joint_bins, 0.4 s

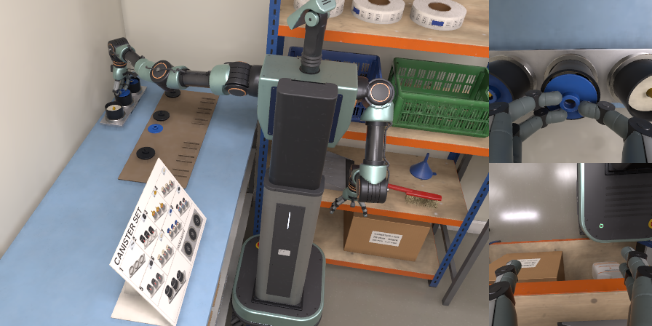R joints -42 5 105 4 -63 -89, 149 -260 579, 1 0 -100, 0 100 0, 126, tips 0 -75 146, 12 74 147, -12 74 147. L joints 34 69 34 49 -86 -55, 353 827 928, 5 12 -99, -100 7 -4, 15, tips 0 18 130, 12 -18 130, -12 -11 131. Torso joints 689. Base. Camera -1307 17 2070, 75 10 -66, 17 -99 3

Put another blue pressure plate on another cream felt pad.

128 128 128 128 128 128 255 128 128 128 128 128 128 128 128 128 126 127 128 129 131 129 34 128 131 129 128 124 129 128 126 128 128 128 128 128
